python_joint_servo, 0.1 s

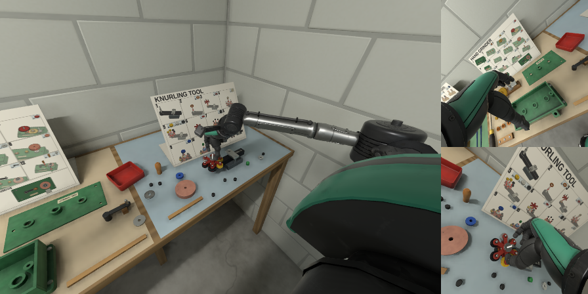R joints 52 77 -55 112 54 -61 47, 504 -346 957, -1 0 -100, 99 -12 -1, 28, tips 15 17 124, 15 76 126, 6 44 74, -10 40 66, -21 39 60. L joints 40 61 -14 130 58 -98 41, 439 264 1102, 0 0 -100, -100 0 0, 96, tips 15 12 123, 21 -106 124, 4 -106 125, -13 -107 122, -28 -104 102. Torso joints 299. Base. Head -38 34. Camera 102 -54 1368, 61 -51 -61, -61 -79 4
right.servo_j([0.902, 1.343, -0.953, 1.956, 0.939, -1.057, 0.814])
right.gripper.move(0.028)
right.move_thumb(0.015, 0.017, 0.124)
right.move_index(0.015, 0.076, 0.126)
right.move_middle(0.006, 0.044, 0.074)
right.move_ring(-0.010, 0.040, 0.066)
right.move_little(-0.021, 0.039, 0.060)
left.servo_j([0.690, 1.062, -0.237, 2.263, 1.016, -1.704, 0.710])
left.gripper.move(0.096)
left.move_thumb(0.015, 0.012, 0.123)
left.move_index(0.021, -0.106, 0.124)
left.move_middle(0.004, -0.106, 0.125)
left.move_ring(-0.013, -0.107, 0.122)
left.move_little(-0.028, -0.104, 0.102)
torso.move(0.299)
base.move(0.000, 0.000, 0.000)
head.move(-0.657, 0.598)

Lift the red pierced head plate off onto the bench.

right.servo_j([0.882, 1.339, -0.964, 1.948, 0.916, -1.031, 0.824])
right.gripper.move(0.027)
right.move_thumb(0.015, 0.019, 0.124)
right.move_index(0.015, 0.075, 0.126)
left.servo_j([0.691, 1.061, -0.239, 2.262, 1.015, -1.704, 0.710])
head.move(-0.654, 0.597)
